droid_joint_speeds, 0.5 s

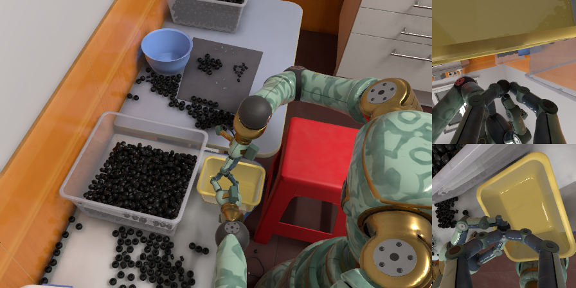R joints 59 41 -51 131 -115 99 7, 358 -70 830, 22 25 -94, -36 -88 -32, 2, tips 0 -7 87, 0 6 87. L joints 73 43 -97 120 155 6 161, 360 -66 824, 26 -95 -19, 94 20 27, 0, tips 0 10 95, 0 2 95. Torso joints 251. Camera 290 451 1604, 11 -60 -79, -97 -22 3

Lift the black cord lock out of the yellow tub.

[0.00, 0.00, 0.01, 0.01, 0.01, 0.01, 0.01, 1.00, 0.000, 0.004, 0.002, 0.000, -0.006, 0.005, 0.00, 0.00, 0.00, 0.00, 0.00, 0.00, 0.00, 1.00, 0.000, -0.056, -0.042, 0.000, 0.036, -0.056, 0.000]
